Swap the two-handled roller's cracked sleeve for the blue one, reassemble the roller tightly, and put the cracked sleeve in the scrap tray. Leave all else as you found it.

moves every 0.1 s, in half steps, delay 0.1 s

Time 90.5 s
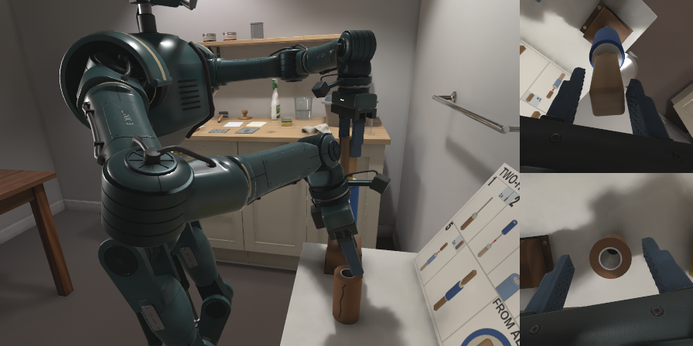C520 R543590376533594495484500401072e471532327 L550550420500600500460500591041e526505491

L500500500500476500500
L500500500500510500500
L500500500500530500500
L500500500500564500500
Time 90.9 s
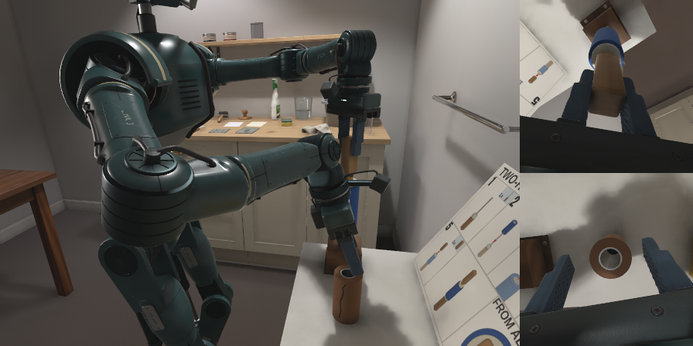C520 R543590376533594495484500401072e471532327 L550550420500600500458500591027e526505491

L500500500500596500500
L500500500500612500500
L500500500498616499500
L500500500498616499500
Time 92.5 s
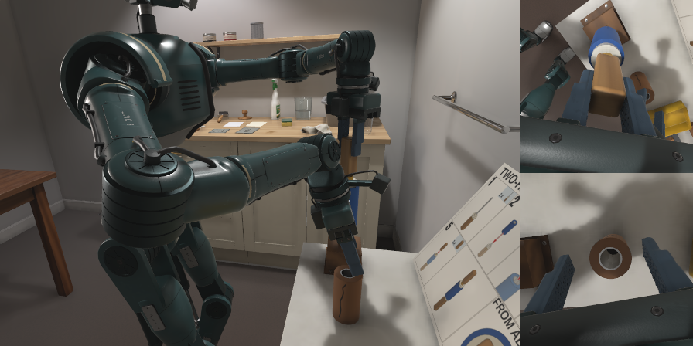C520 R543590376533594495484500401072e471532327 L550550420501600500532500405027e526505491

L498500499499618502500
L498500499499616502500
L500500500499616504500
L500500500499616502500
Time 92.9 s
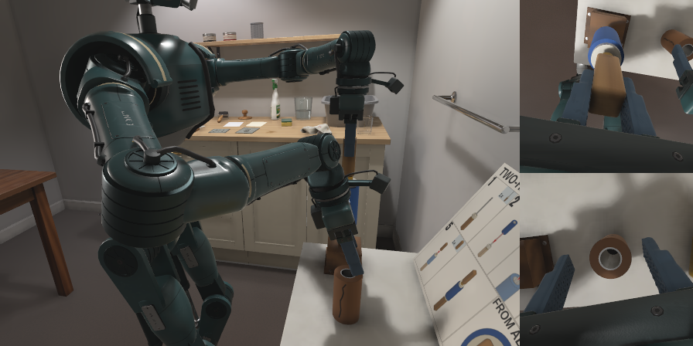C520 R543590376533594495484500401072e471532327 L550550420501600500461500408027e526505491

L499500502499610502500
L498500501499570502500
L500500500499528502500
hold
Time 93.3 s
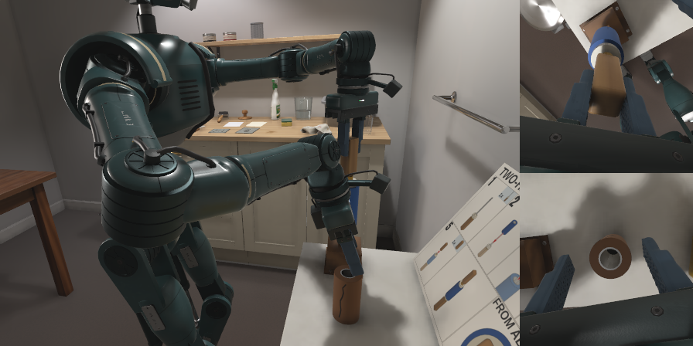C520 R543590376533594495484500401072e471532327 L550551420501600500414500448027e526505491

hold
L498500499499498502517
L498500499499494502500
L500500500499486502500
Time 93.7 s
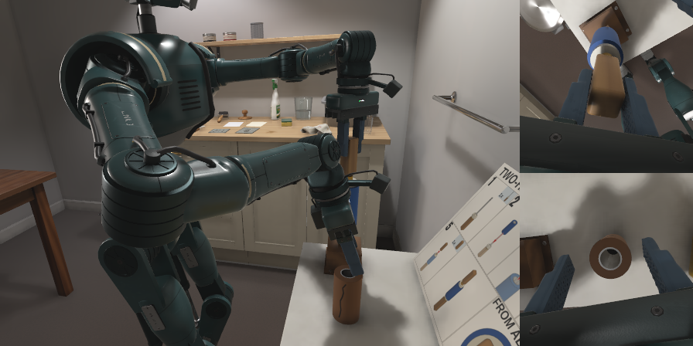C520 R543590376533594495484500401072e471532327 L550551420500600500415500447039e526505491

L500500500500472500500
L500500500500438500500
L499500502502404501500
L499500502502386501500
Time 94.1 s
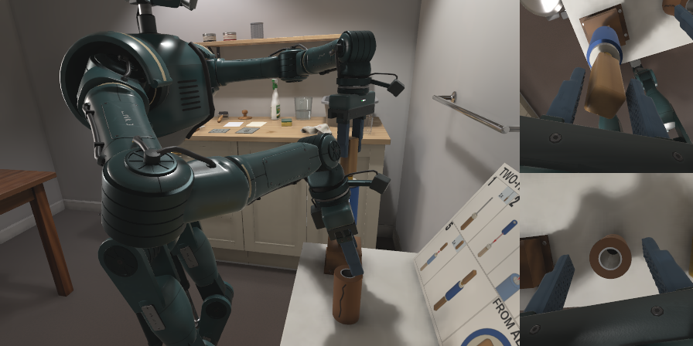C520 R543590376533594495484500401072e471532327 L550551420500600500444499417044e526505491

L500500500502384501500
L501500498500384500500
L500500500500384500500
L500500500500382500500
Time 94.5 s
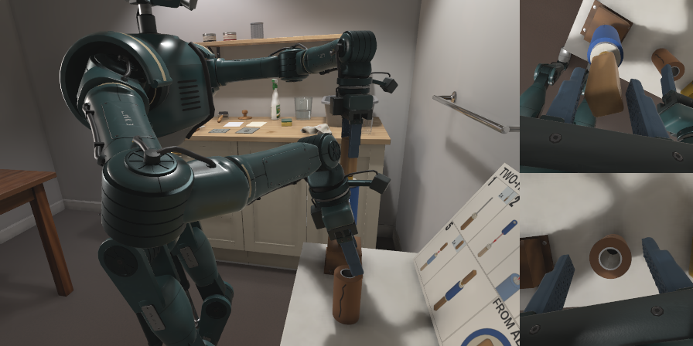C520 R543590376533594495484500401072e471532327 L550551420500600500513500401044e526505491

L500500500502384501500
L500500500502384501500
L500500500502384499500e499506498
L500500500501382498500
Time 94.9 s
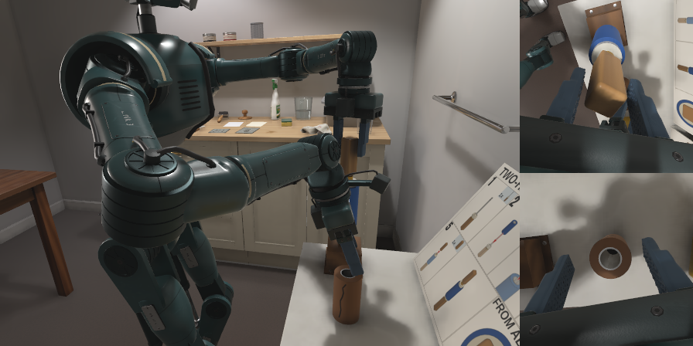C520 R543590376533594495484500401072e471532327 L550551420499600500582501443044e526505491

L500498500500384500500
L500496500500384500500
L500500500502384501500
L500502500502382501500
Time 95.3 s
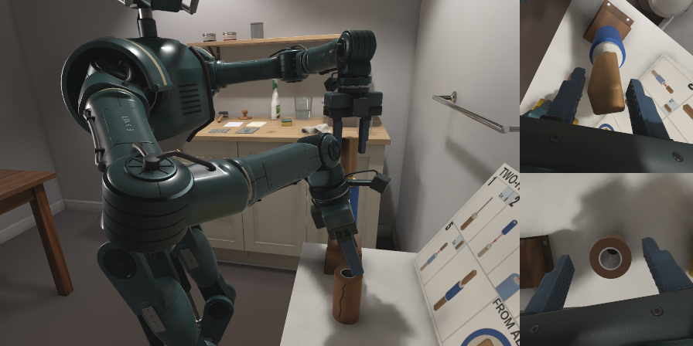C520 R543590376533594495484500401072e471534327 L550550420500600500594500533044e526505491

L500500500500382500500
L500500500501384498500
L500500500502384501500
L500502500502384501500
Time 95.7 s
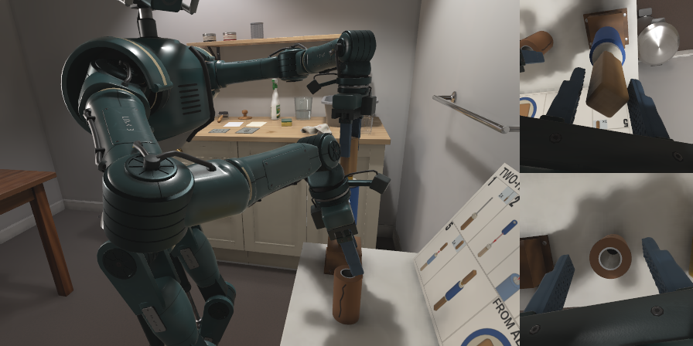C520 R543590376533594495484500401072e471534327 L550550420500600500539500592044e526505491

L500500500500384500500
L500500500500384500500e502506501
L500500500500390500475
L500502500502432501500
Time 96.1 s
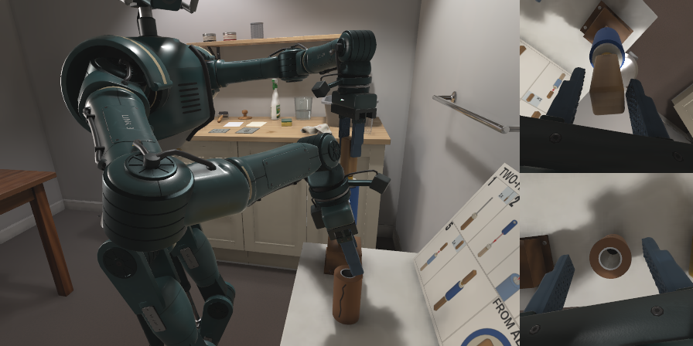C520 R543590376533594495484500401072e471533327 L550550420500600499459501591039e526505491

L500502500502478501500
L500500500500510500500
L500498500500530500500
L500498500500564500500
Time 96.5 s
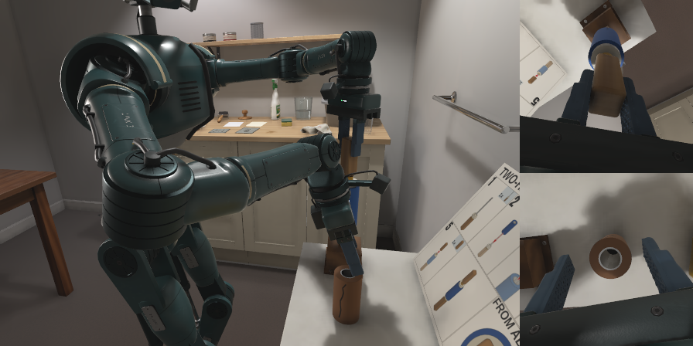C520 R543590376533594495484500401072e471533327 L550551420500600500458500591027e526505491

L500500500500596500500
L500500500498612499500
L500500500498616499500
L500500500498616499500
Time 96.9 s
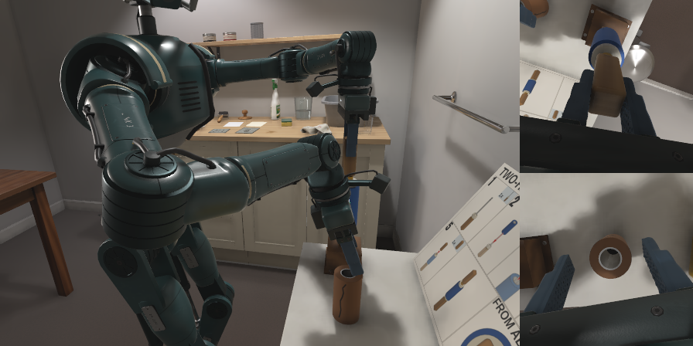C520 R543590376533594495484500401072e471533327 L550551421500600500530500595027e526505491

L501500498498616499500
L501498498498618501490
L501498498498618501500
L498500499498618501500
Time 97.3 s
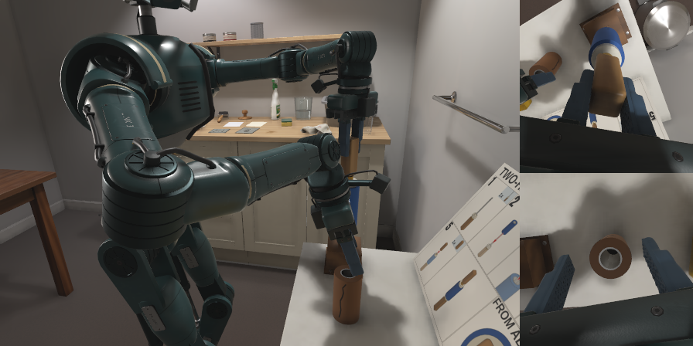C520 R543590376533594495484500401072e471533327 L550551421500600501591500541027e526505491

R500500500 L498500499498616501500
L498500499498616501500
L501500498498616501500
L499500498497616503500
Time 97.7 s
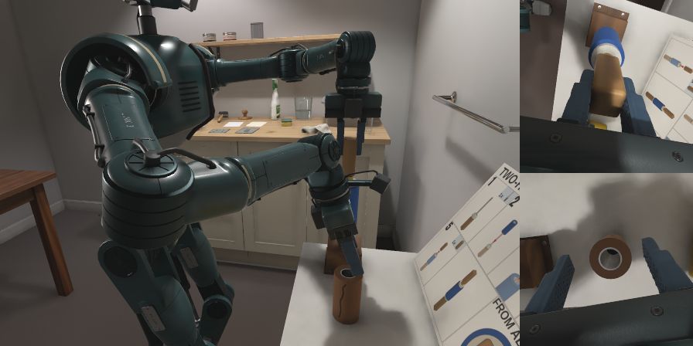C520 R543590376533594495484500401072e471533327 L550551421501600501592500460027e526505491

L499500498497616503500
L498500499498618501500
L498500499498618501500
L498500499499616504500
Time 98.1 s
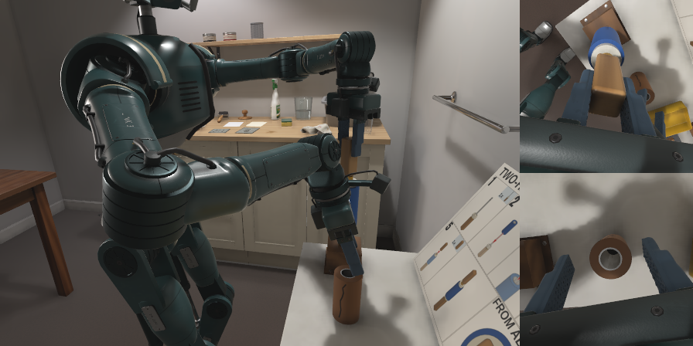C520 R543590376533594495484500401072e471533327 L550551421501600500532500405027e526505491

L499498498499616504500
L498500499499618504500
L498500499499618502500
L498500499499616502500
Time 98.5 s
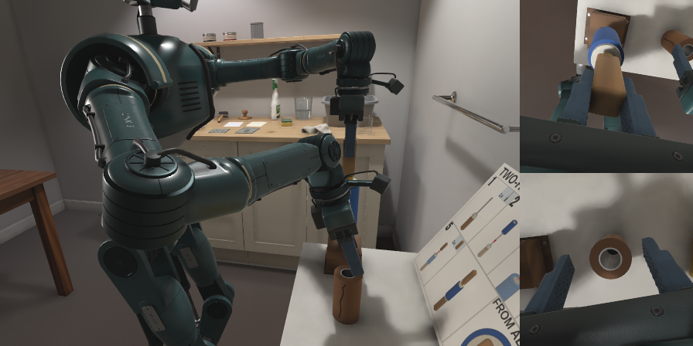C520 R543590376533594495484500401072e471533327 L550551420501600500451500413027e526505491

L498500499499608502500
L500498500499570502500
L500498500499528502500
hold
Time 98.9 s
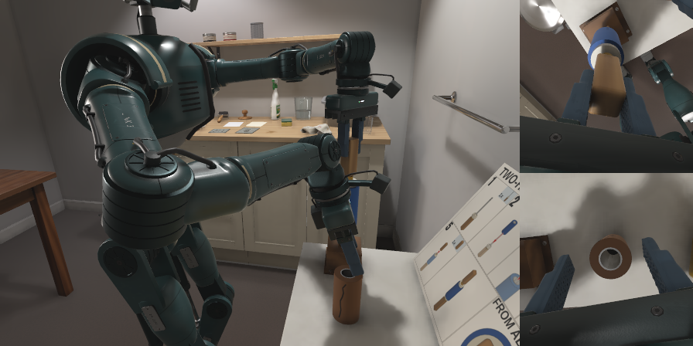C520 R543590376533594495484500401072e471533327 L550551420501600500414500448027e526505491

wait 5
L498496501
hold
hold
hold
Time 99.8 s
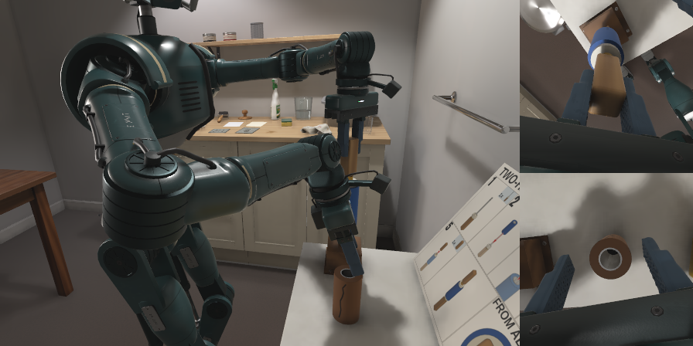C520 R543590376533594495484500401072e471533327 L550551420501600499414500448027e526505492

L498496499501498502517
L498496499501496502500
L500498500499486502500
L500502500500470500500
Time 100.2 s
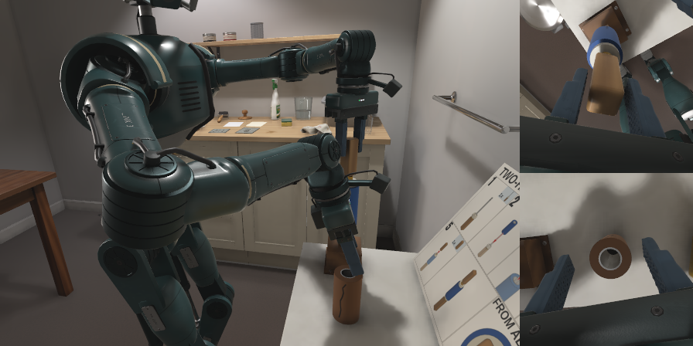C520 R543590376533594495484500401072e471533327 L550550420500600499417500445044e526505491

L500502500500436500500
L500500500502406501500
L500500500502388501500
L500500500502384501500
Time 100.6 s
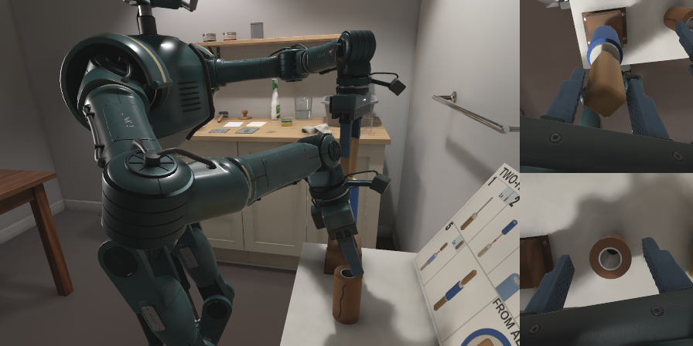C520 R543590376533594495484500401072e471533327 L550550420500600500453500412044e526505491

L500500500500384500500
L499500502500384500500e501508502
L499500502500384500500
L500502500500382500500
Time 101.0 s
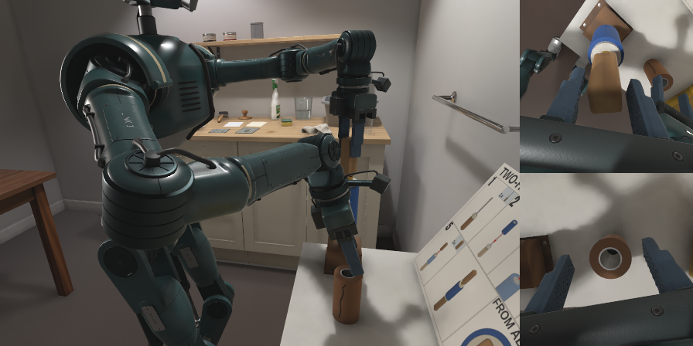C520 R543590376533594495484500401072e471533327 L550550420500600500543500410044e526506491

L500502500502382501500
L500500500502384501500
L500500500502384501500
L500500500500384500500
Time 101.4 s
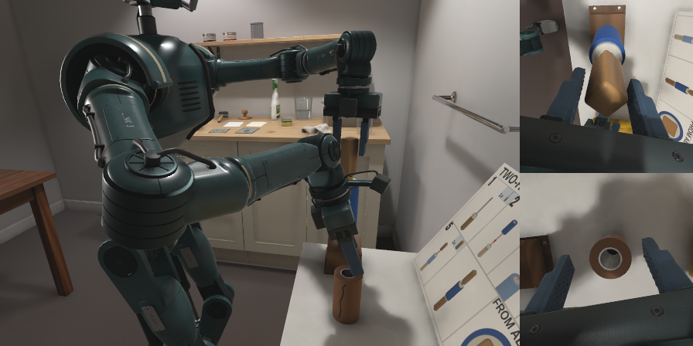C520 R543590376533594495484500401072e471533327 L550550420499600500596500471044e526505491

L500500500500384500500
L500500500501384498500
L500500500502384501500
L500500500502382501500
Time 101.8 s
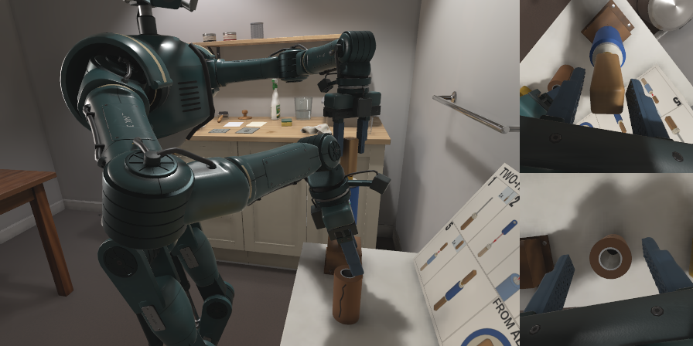C520 R543590376533594495484500401072e471533327 L550551420500600500586500552044e526505491

L500500500502382501500
L500500500501384498500
L500498500501384498500
L500498500500384500500
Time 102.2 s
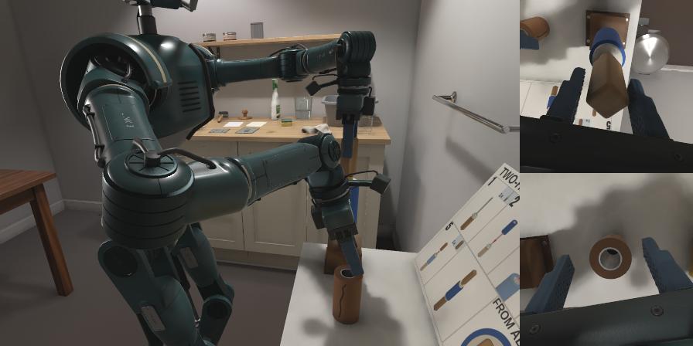C520 R543590376533594495484500401072e471533327 L550550420500600500519500598044e526505491

L500500500500384500500
L500500500502390501475
L500500500502430501500
L500500500500478500500
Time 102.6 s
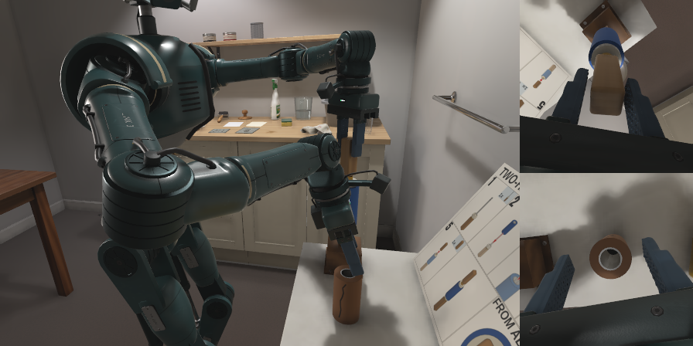C520 R543590376533594495484500401072e471533327 L550550420500600500450500587029e526504491

L500500500500510500500
L500500500500530500500
L501500498500564500500
L500500500498596499500
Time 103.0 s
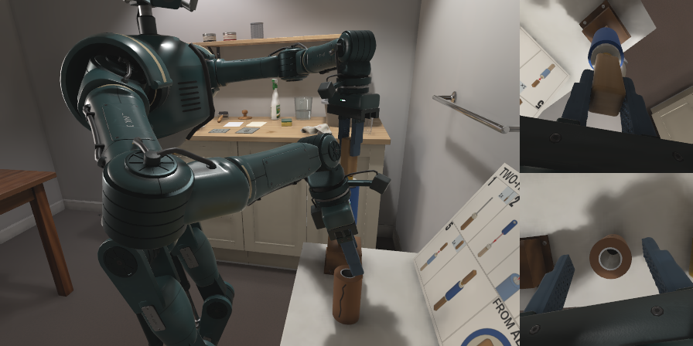C520 R543590376533594495484500401072e471533327 L550550421500600500463500593027e526504491

L500502500498612499500
L500502500498616501500
L501500498498618501500
L501502498498618501500
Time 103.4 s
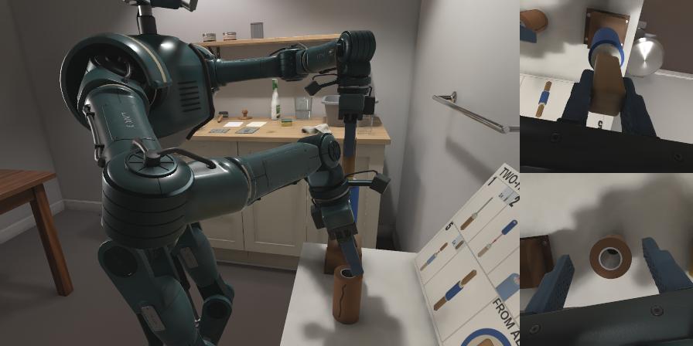C520 R543590376533594495484500401072e471533327 L550550421500600500540500592027e526504491

L501502498498616501500
L501502498498616501500
L499502498498618501500
L499502498498618501500
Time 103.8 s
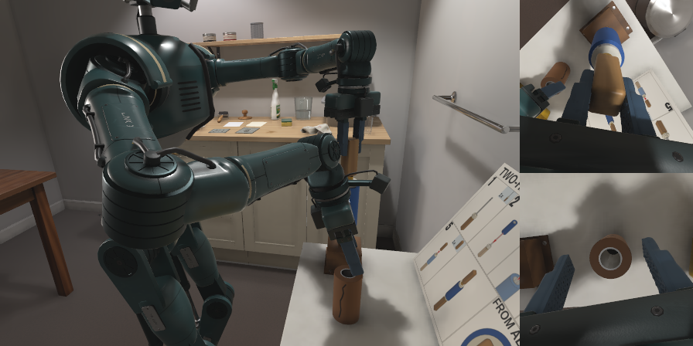C520 R543590376533594495484500401072e471533327 L550550421500600501598500522027e526504491

L498502499498616501500
L498502499497616503500
L498502499497616503500
L499502498497616503500
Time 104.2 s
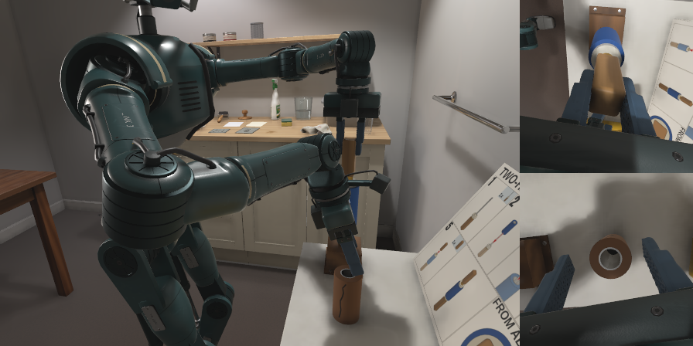C520 R543590376533594495484500401072e471533327 L550551421501600500582500442027e526505491

L499502498497616503500
L499502498499618504500
L498502499499618502500
L498502499499618502500
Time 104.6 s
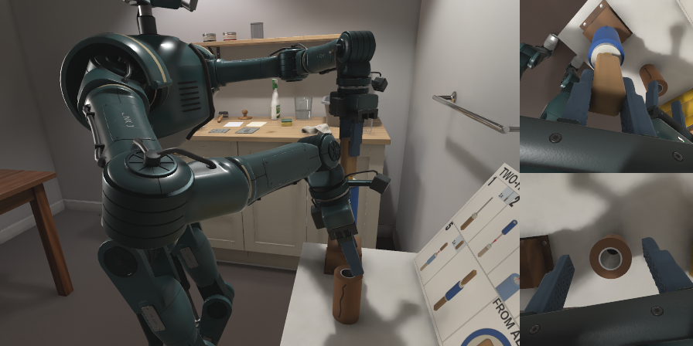C520 R543590376533594495484500401072e471533327 L550551420501600500522500402027e526505491

L500502500499616502500
L500502500499616502500
L500502500499616502500
L500500500499610502500
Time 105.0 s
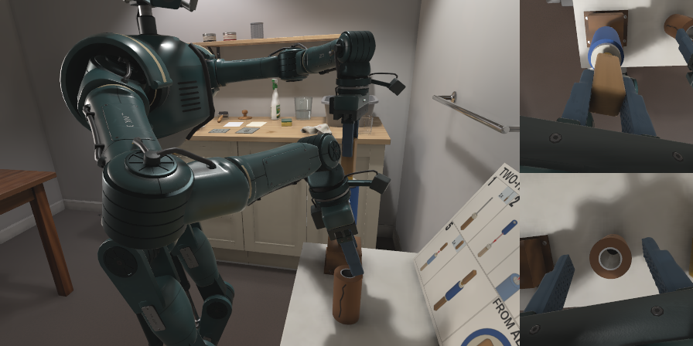C520 R543590376533594495484500401072e471533327 L550551420501600500434500424027e526505491

L500500500499570502500
L498500499499528502500
hold
hold
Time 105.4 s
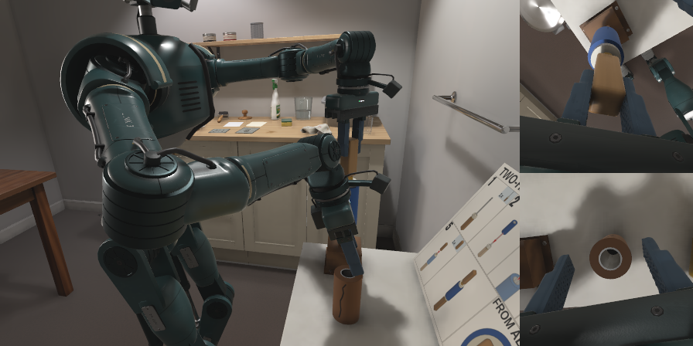C520 R543590376533594495484500401072e471533327 L550551420501600500414501449027e526505491

L500500500499498502517
L500500500499494502500
L500500500499484502500
L500500500500470500500
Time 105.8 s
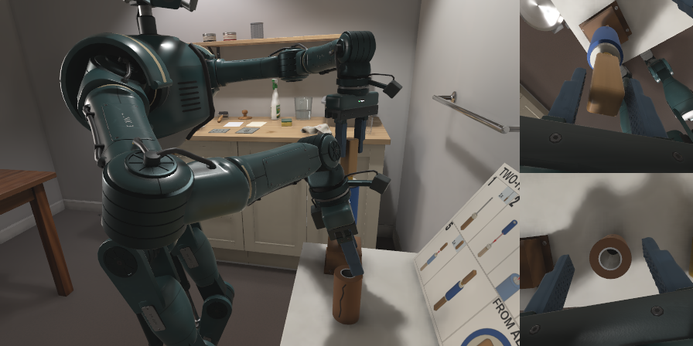C520 R543590376533594495484500401072e471533327 L550551420500600500417500444044e526505491

L500500500500438500500
L500500500500406500500
L500500500500388500500e501508498
L500500500502384501500
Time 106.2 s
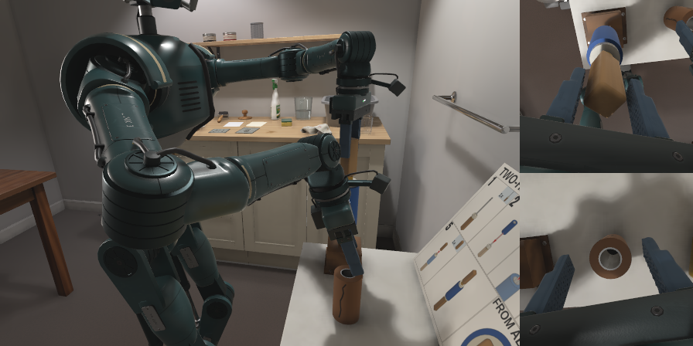C520 R543590376533594495484500401072e471533327 L550551420500600499462500407044e526505491

L500500500502382501500
L500498500500382500500
L499500502500384500500
L499502502500384500500
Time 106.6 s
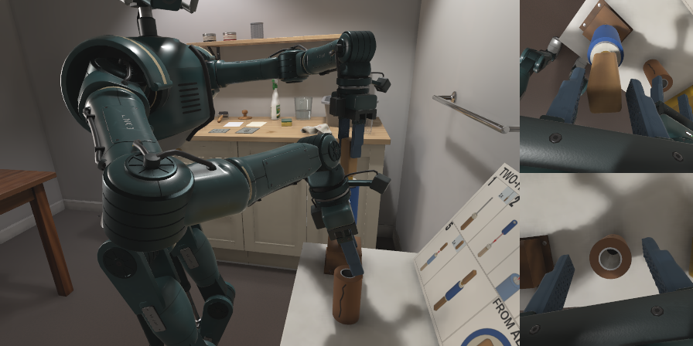C520 R543590376533594495484500401072e471533327 L550551420500600500543500410044e526506491

L500502500502384501500
L501500498502384501500
L500498500500384500500
L500500500501384498500
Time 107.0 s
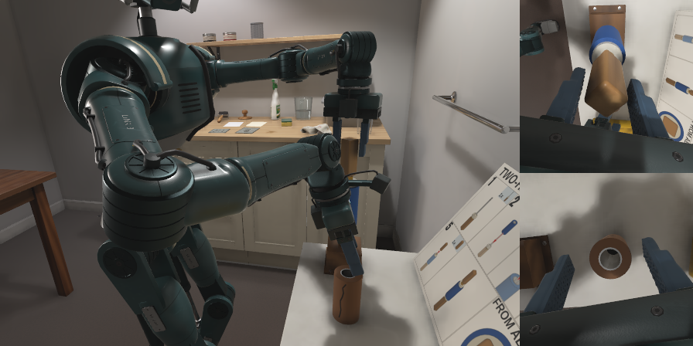C520 R543590376533594495484500401072e471533327 L550551420499600500592501462044e526505491

L500500500500384500500
L500500500502382501500
L500500500502382501500
L500500500500384500500
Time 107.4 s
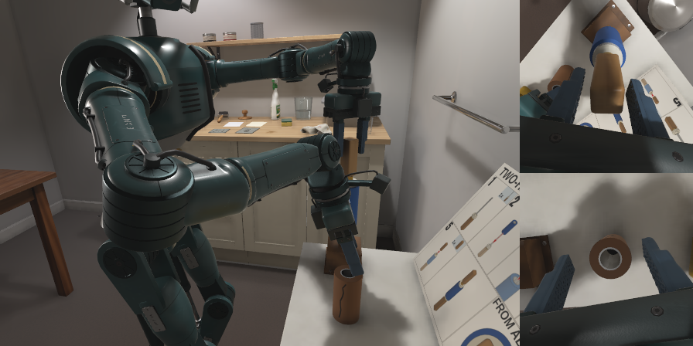C520 R543590376533594495484500401072e471533327 L550551420500600500585500552044e526505491

L500500500500384500500
L500500500502384501500
L500500500502384501500e500506500
L500500500502384501500
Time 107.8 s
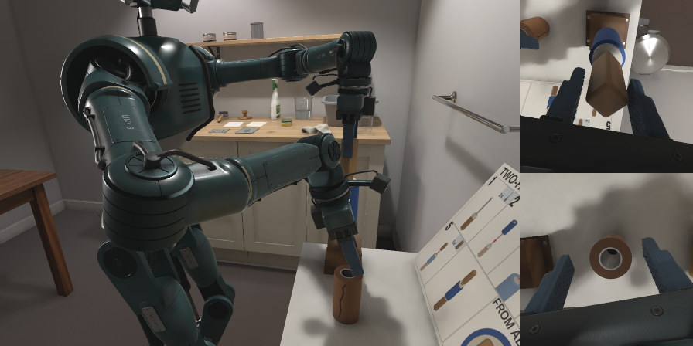C520 R543590376533594495484500401072e471533327 L550551420499600500529500596044e526505491

L500502500500382500500
L500502500502390499475
L500500500502432501500
L500498500500478500500
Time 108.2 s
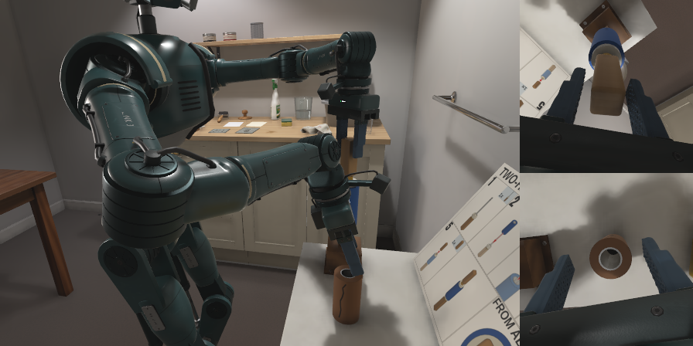C520 R543590376533594495484500401072e471533327 L550551420500600500453500588039e526505491

L500500500500510500500
L500500500500530500500
L500500500500564500500
L500500500498596499500
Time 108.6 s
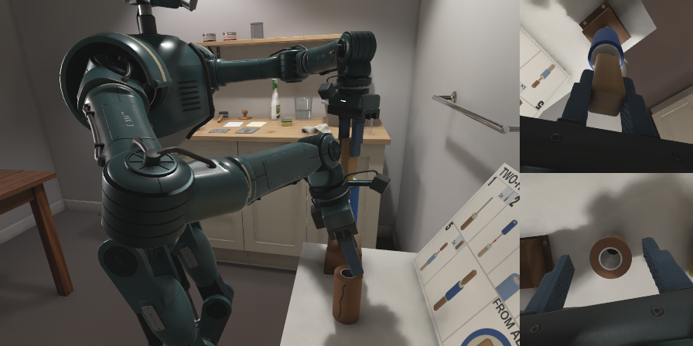C520 R543590376533594495484500401072e471533327 L550551420500600500463500593027e526505491

L500500500498612499500
L500500500498614499500
L501500498498614499500
L501500498498616499500
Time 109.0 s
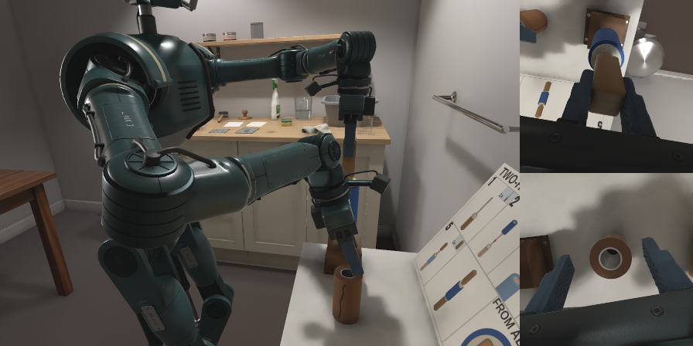C520 R543590376533594495484500401072e471532327 L550551421500600500539500592027e526505491

L501500498498616501500
L501500498498616501500
L499500498498614501500
L499500498498616501500
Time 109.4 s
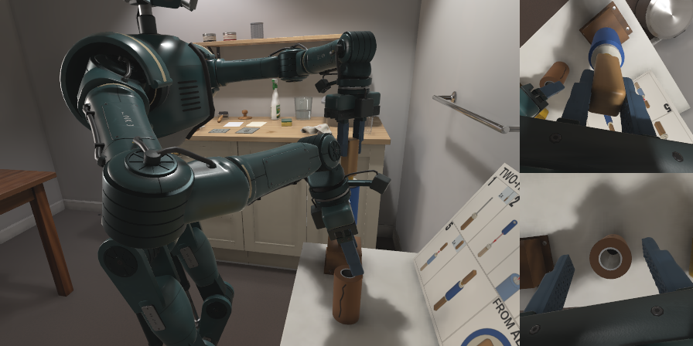C520 R543590376533594495484500401072e471532327 L550551421500600501594500533027e526505491

L499500498498616501500
L498500499497616503500
L498500499497616503500
L498500499497616503500
